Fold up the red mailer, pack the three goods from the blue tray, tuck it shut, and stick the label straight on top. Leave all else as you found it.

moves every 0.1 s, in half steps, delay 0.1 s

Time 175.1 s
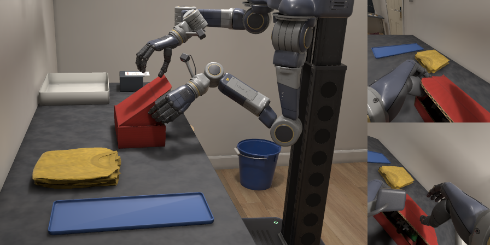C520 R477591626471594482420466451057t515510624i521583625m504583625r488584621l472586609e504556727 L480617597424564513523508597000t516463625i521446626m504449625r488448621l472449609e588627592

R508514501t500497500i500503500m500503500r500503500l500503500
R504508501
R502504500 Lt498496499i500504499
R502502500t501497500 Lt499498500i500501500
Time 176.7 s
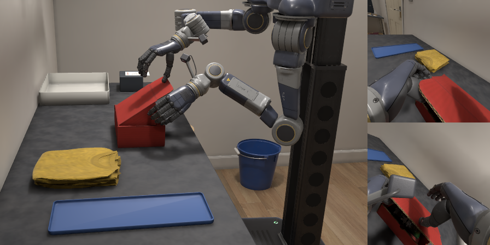C520 R478594626471594482420466451066t515506625i521587625m504587625r487588621l472590609e505557727 L481617598424564513524508597026t515476624i521435625m504435625r488435621l472433609e590627594

R500502498t500491499i500505500m500505500r500505500l500505498 L538486501t500497500
L543482496499506496500t500497501
R500504498t500493499i500504500m501504500r500504500l499506498 L539480485497512491500t500497501
R502506498t499494499l499505498 L528474468495526483500
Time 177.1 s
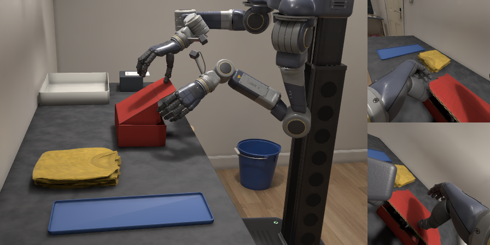C520 R478594626471594482420466451080t516498624i521593625m504593625r487593621l473592608e504558726 L490613596427567516528508596022t515473625i521435625m504435625r488435621l472433609e602624610

R504508499500500502500t499494499i500504500m500504500r500504500l500505498 L514466454492540476500
R505508497t499495500 L505464450490548474500
R505510497498500502500t499495500i500504500m500504500r500504500l500504498 L500468455490550474500m500499500e405504363
R508514499497500504500t499497500 L479476470498552479500e412486364
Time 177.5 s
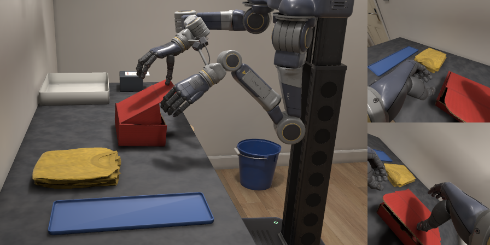C520 R479596625470594481420465451090t515492624i521597625m504597625r487597622l473597606e504560726 L492606587449580532559506580021t515471625i521435625m504435625r488435621l472433609e586626590

R510516502t499497500i500503500m500503500r500503500l500503498 L454486486509554485500t500501500i500499500m500499500r499499501l501499500e424472381
R511520504497500504500 L434494496518554493500
R511524504497500506500t500498499i500503500m500503500r500503500l499505498e504516503 L420498502525552496500t500501500i500498500m500499500r500498500l500498500
R511524504497500506500 L413502509527552497500i500499500l500499500
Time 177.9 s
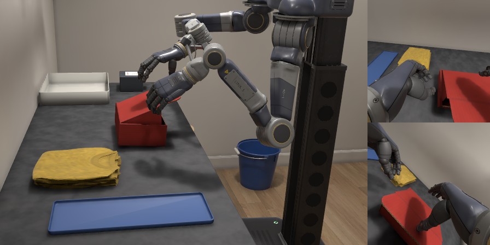C520 R481601625467592480421462452095t515490624i522601625m504600625r487601622l473597606e505563727 L479605585474578557587493549023t515472625i521434625m504434625r487434622l473431609e571619567

R512522502497500504500t500498499i499502500m500503500r500503500l499505498 L413508519525550498500
R510524502497500506500 L419520546523540498500
R509524504497500506500t501498499i500501500m500502500r500503500l500503499 L426532574519532495500
R511526504497500506500i500501499m500502500 L430540593516530493500
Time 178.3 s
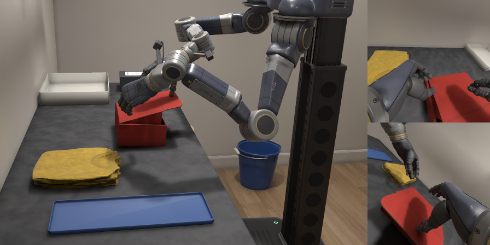C520 R482606626464591478423458453096t514489623i521603625m504603625r487604622l472603603e506568728 L462608595498567574597485517024t515472625i521433625m504434625r488432621l473431609e556611560

R509526504497500506500t501499499i500502499m500502500 L433546602514528492500
R508524501497500506500t501502500m500502500r500502500l500502499e506518501 L437548603514524492500
R508522501497500506500t502505502m500501500r500501500l500502499 L445544594512522492500
R506516501i500505498m500501500r500501500l500502499 L459534570507516495500
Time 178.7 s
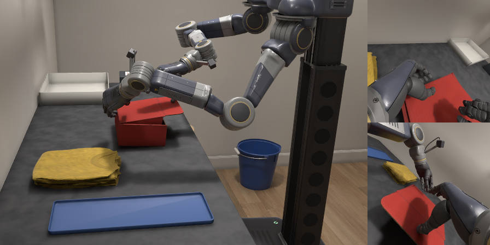C520 R484611626461589476424454453096t514490622i521601626m504605625r487606622l472603603e508573728 L448616616518559579597478494024t515472625i521433625m504434625r488432621l473431609e540603566

R504510501498500502500m500501500 L476524544505508497500
Rt502501500 L492514523
Rt502499500 L501504508500500500500
Rt502498499
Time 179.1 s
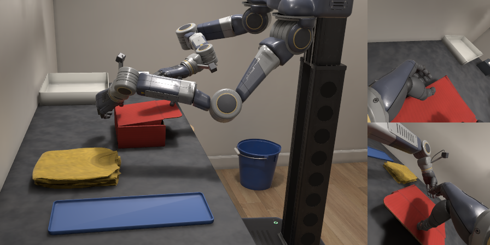C520 R484613626460588475425453454095t516494624i521601626m504606625r487607622l472604602e509574728 L445619622522557579597477490024t515472625i521433625m504434625r488432621l473431609e536601570

R502500500
hold
hold
Rt500499500 L502502502
hold
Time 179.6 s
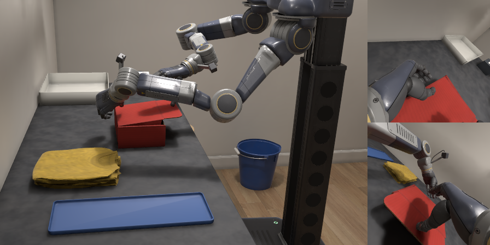C520 R484613626460588475425453454096t517493623i521602626m504606625r487607622l472604602e509574728 L445619622522557579597477490024t515472625i521433625m504434625r488432621l473431609e536601570

Rt499499500
hold
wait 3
Rt498499500 L503504509
L505510519
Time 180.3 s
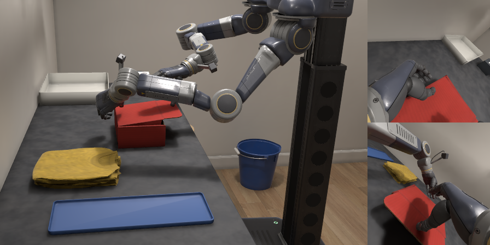C520 R484613626460588475425453454096t517493624i521602625m504606625r487607622l472604602e509574728 L445620622522557579597477490024t515472625i521433625m504434625r488432621l473431609e536601570

R504504501500500502500 L505520529e501504506
R506510503497500506500 L506524536
R507524505494500511500t499499499 L506522523
R507536505491500515500 L506516509
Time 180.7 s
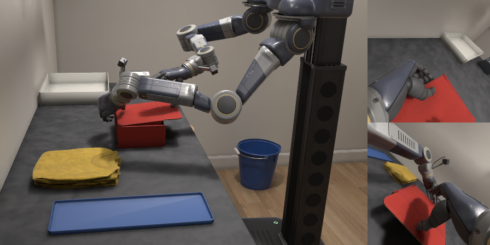C520 R485615626457586473427449455096t516493624i521602625m504606625r487607622l472604602e510578729 L446625628522557579597477489024t515472625i521433625m504434625r488432621l473431609e537603572

R505540505489500516500e525542509 L504510501
R501540504491500517500e521534508 L502506500
R492542501494500511500e516526501 L502506500t498501500
R486542498 Lt497501499
